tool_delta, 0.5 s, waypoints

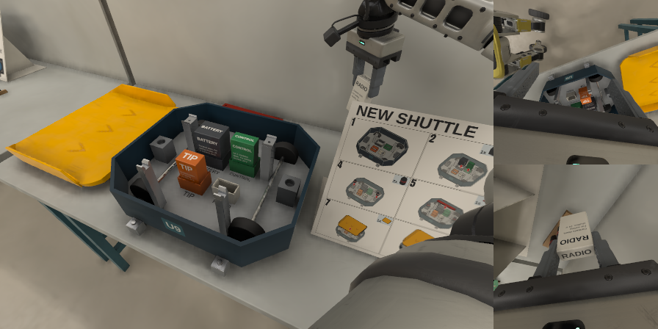R 280 246 509, 23 97 6, -27 1 96, 49. L -307 80 128, 0 100 0, -53 0 85, 110. Base. Head -32 45. Camera 485, 0 71 71, 100 0 0

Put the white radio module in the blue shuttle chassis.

R591497420517500567484 L500500500 B500500500 E501500
